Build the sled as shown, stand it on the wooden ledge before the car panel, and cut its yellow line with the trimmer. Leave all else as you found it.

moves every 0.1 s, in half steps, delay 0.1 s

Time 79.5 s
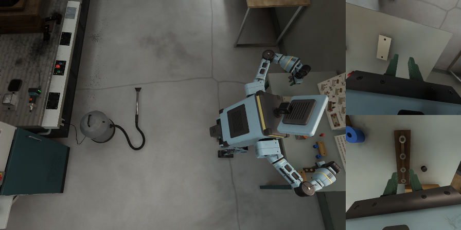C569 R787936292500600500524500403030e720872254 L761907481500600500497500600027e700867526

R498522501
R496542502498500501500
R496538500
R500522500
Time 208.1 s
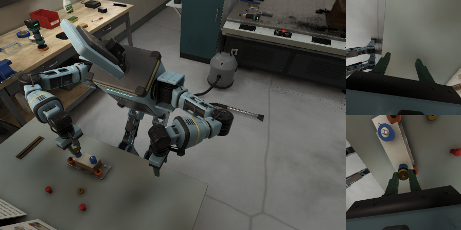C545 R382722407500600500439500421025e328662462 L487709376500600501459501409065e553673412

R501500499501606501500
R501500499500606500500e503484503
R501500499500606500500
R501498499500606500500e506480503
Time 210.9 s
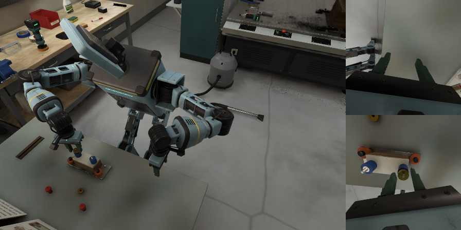C545 R382722407500600500400500496037e329658462 L487709376500600501459501409065e553673412

R500500500500390500500
R501498501500392500500e500510497
R500500500500392500500
R500500500500390500500e494514500
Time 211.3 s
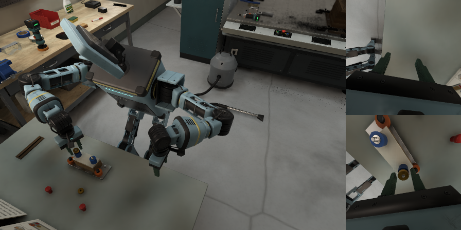C545 R382722406500600500436500423037e328662462 L487709376500600501459501409065e553673412

R500500500501390499500
R500502500501390499500e499512499
R499504501500390500500 L501504501500500500500
R500498500499398499500e496508502
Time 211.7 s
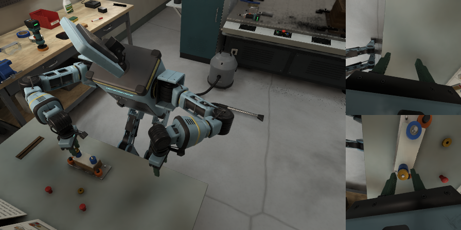C545 R382722407500600501515501401037e328665461 L487709376500600501459501409065e553672412

R500498500499438499500 L500496500
R500502500500478500500
hold
R500500500500502500463
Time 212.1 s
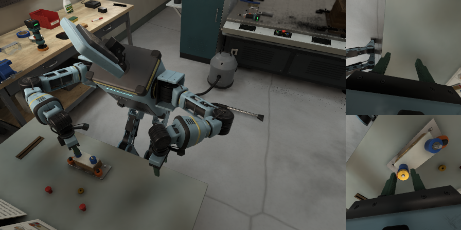C545 R382722407500600501560500420037e327666461 L487709376500600501459500409065e553672412

hold
L500500500
hold
R501498499500504500500
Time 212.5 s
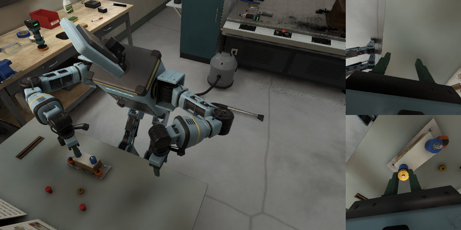C545 R382722407500600501560501420026e327666461 L487709376500600501459501409065e553672412

R501498499500532500500
R501498499500562500500e500490503
R501498499500574500500
R501498499500578500500
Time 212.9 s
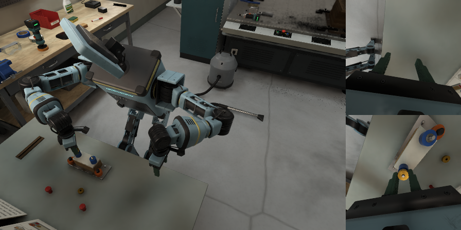C545 R382722407500600501533501406025e327666461 L487709376500600501459501409065e553673412

R501498499499580501500
R501498499499576501500e504484501
R501500499500548500500 Le500500500
hold
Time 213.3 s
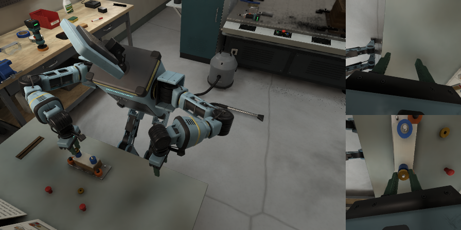C545 R382722407500600500481500402027e328664461 L487709376500600501459501409065e553673412

hold
hold
R499500499500502500510 L500484500
R499496499 L493468499
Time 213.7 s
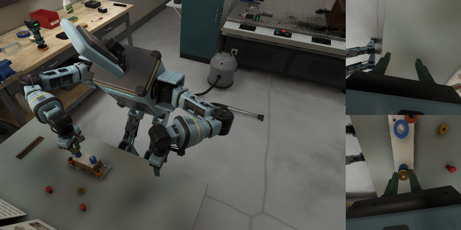C545 R382722407500600500478500403028e328663462 L487709376500600501459501409065e553673412

R500478500 L460478494500496500500
R496460504 L426502492500494500477
R468460520 L406520491500492500500
R438468539 L399530490500492500500e425494451
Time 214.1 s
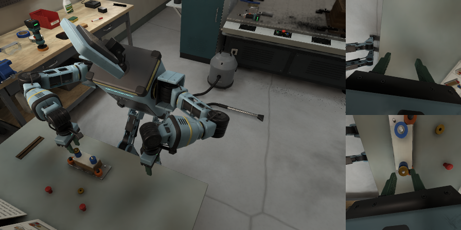C545 R381716407500600500477500403037e328661462 L476706375500600501462501407057e546671407

R422480551 L396534490500492500500e420494454
R415490555 L399534490499492501500e420498460
R415494555 L402536489499492501500
R416494554 L400534488499492501500
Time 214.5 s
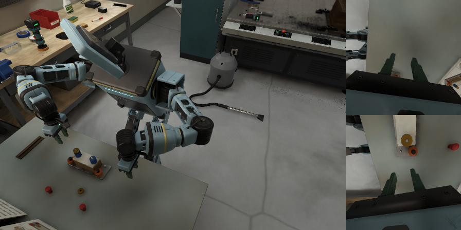C545 R363712419500600500477500403037e316660476 L454714373500600501468501405042e529670397

R415494555e454506580 L399534490499492499500
R415494555 L399534490499492499500
R415492555 L399534490499492501500
R415494555 L400536488499492501500
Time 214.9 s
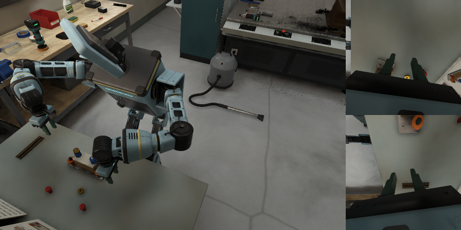C545 R345711431500600500477500403037e305662494 L431721371501600501475501403042e508672391

R416494554 L400534488499492501500
R415494555e482512583 L400534488499492501500
R415494555 L400534488499492501500
R422494551 L402536489499492501500
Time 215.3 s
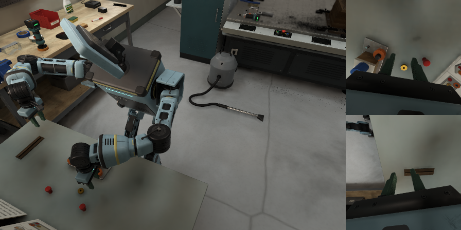C545 R326709443500600500477500403037e300666513 L409729369500600501481501402042e486675390

R451496531 L413542489497494500500
L433548491497496500500
L466532493499496501500
L491510495
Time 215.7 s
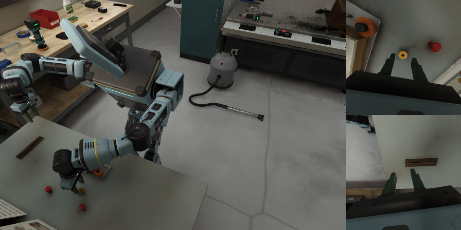C545 R317709449500600500477500403037e298669522 L392739368500600501485501401042e464681396

hold
hold
L500522503500504500500
R500500500 L500544506500506500500
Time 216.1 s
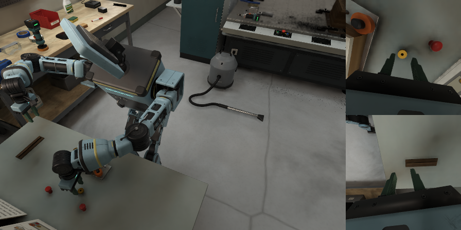C545 R318709449500600500477500403037e299668522 L391739367500600500486500401042e463681397

L499544504
L500526500
L500512500
hold
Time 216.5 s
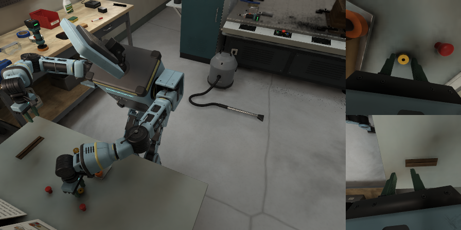C545 R318709449500600501477501403037e299668522 L391747368500600501483500401042e463685397

hold
L500500500500500500460
L500500500500500500460
L500500500500500500460
hold
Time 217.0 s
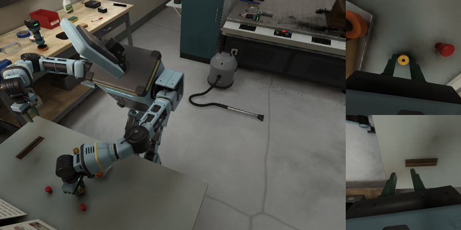C545 R318709449500600501477501403037e299668522 L391747368500600500483500401027e463686397

L500496500
L500476500
L500450500
L500422500
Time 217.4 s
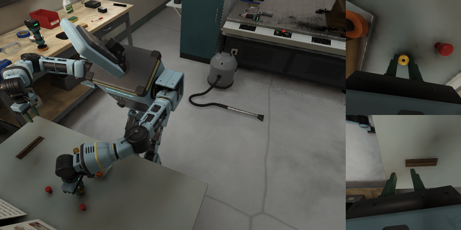C545 R318709449500600501477501403037e299669522 L391745368500600500483500401026e463685397

L501402501
L503396508
L507402522500498500500
L517420547501488499500e529450494
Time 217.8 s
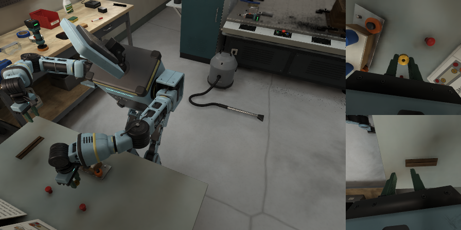C545 R318709449500600501477501403037e299668522 L392725369500600500483500401026e464674396

L526438569503478500500
L534464587503474500500
L536484594503474500500
L534506587503476500500
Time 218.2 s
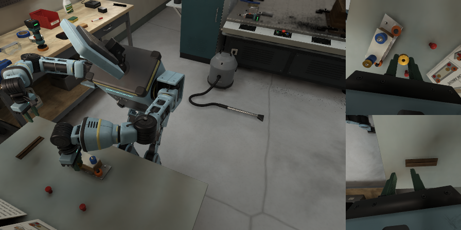C545 R318708449500600501477501403037e298669522 L397711383500600500497500400026e473666394

L529516575503480500500
L518514546503488500500
L505506515
L499502501501498499500
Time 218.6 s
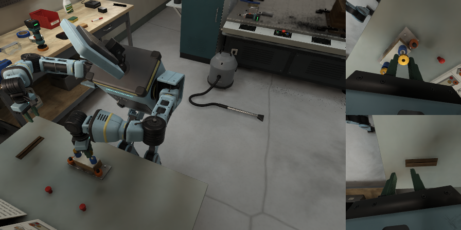C545 R318708449500600500477500403037e298669522 L404713398500600501511501401026e480666392

hold
hold
L500510500499500501500
L500520500
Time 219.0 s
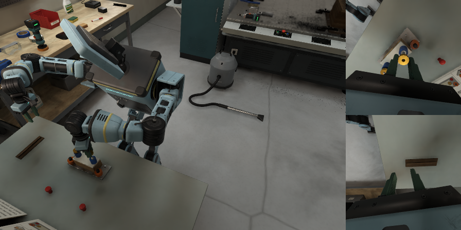C545 R318709449500600501477501403037e298669522 L403713398500600501512501401026e480666392

L501520499
L500514500
L500510500
L500510500
